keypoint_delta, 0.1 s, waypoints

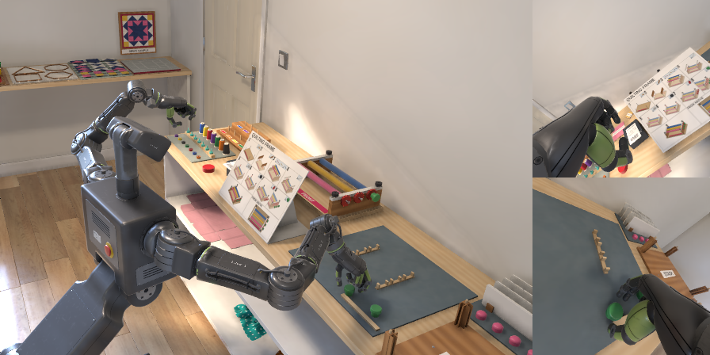R 320 1014 1339, -1 100 -1, 96 0 -28, 49, tips 15 14 124, 24 78 125, 6 79 125, -10 41 66, -21 39 60. L -263 721 1900, 38 91 17, -83 42 -37, 16, tips 17 -26 107, 17 -69 108, 6 -44 74, -10 -40 66, -22 -39 60. Base. Camera 1857, 3 44 90, 100 -6 0

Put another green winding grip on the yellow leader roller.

R499511499505500501497500504t500500500i500500500r500500499l500500500 L501500500496501497503498501t501501501i500500500m500500500r500501499l501500500 B500500500
